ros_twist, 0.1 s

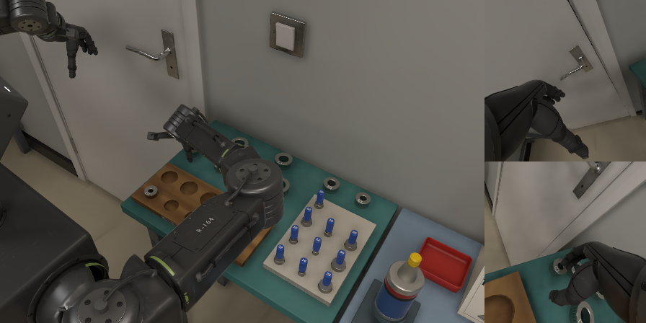R 556 121 38, 0 0 -100, 84 54 0, 45, tips 13 10 104, 20 68 105, 6 68 105, -9 34 55, -18 32 50. L 460 351 266, -1 -1 -100, -92 -40 1, 81, tips 13 10 103, 18 -89 104, 3 -90 105, -11 -90 102, -24 -88 86. Base. Camera -6 -483 846, 55 43 -72, 61 -79 0

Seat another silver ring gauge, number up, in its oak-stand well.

right_twist: {linear: {x: 0.057, y: 0.053, z: 0.021}, angular: {x: -0.01, y: 0.01, z: 0.35}}
right_gripper: {position: 0.045}
right_thumb: {thumb_x: 0.000, thumb_y: 0.000, thumb_z: 0.000}
right_index: {index_x: 0.000, index_y: 0.000, index_z: 0.000}
right_middle: {middle_x: 0.000, middle_y: 0.000, middle_z: 0.000}
right_ring: {ring_x: 0.000, ring_y: 0.000, ring_z: 0.000}
right_little: {little_x: 0.000, little_y: 0.000, little_z: 0.000}
left_twist: {linear: {x: 0.000, y: 0.000, z: 0.000}, angular: {x: 0.00, y: 0.00, z: 0.00}}
left_gripper: {position: 0.081}
left_thumb: {thumb_x: 0.000, thumb_y: 0.000, thumb_z: 0.000}
left_index: {index_x: 0.000, index_y: 0.000, index_z: 0.000}
left_middle: {middle_x: 0.000, middle_y: 0.000, middle_z: 0.000}
left_ring: {ring_x: 0.000, ring_y: 0.000, ring_z: 0.000}
left_little: {little_x: 0.000, little_y: 0.000, little_z: 0.000}
cmd_vel: {linear: {x: 0.000, y: 0.000}, angular: {z: 0.00}}
